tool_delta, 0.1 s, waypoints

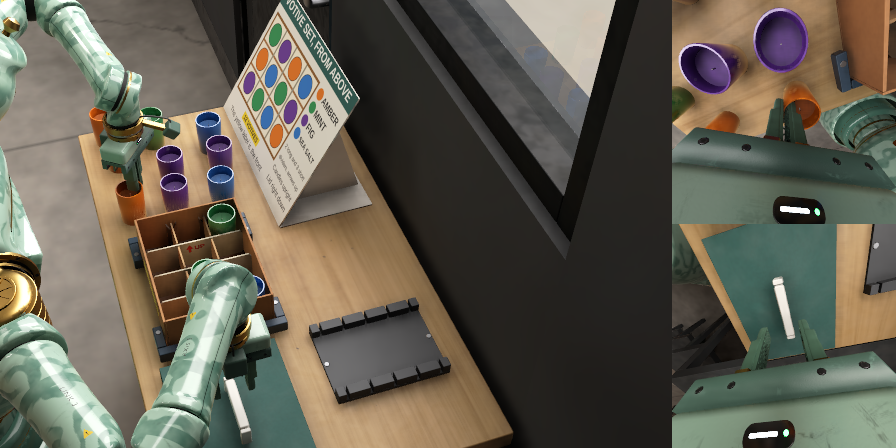R -130 1144 791, 1 100 0, 94 -1 33, 40. L -349 1187 1265, 0 100 0, -31 0 -95, 4. Base. Camera 1258, 1 71 70, 100 -2 0

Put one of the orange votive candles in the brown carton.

R501500499500500500500 L500500500500501500496 B500500500
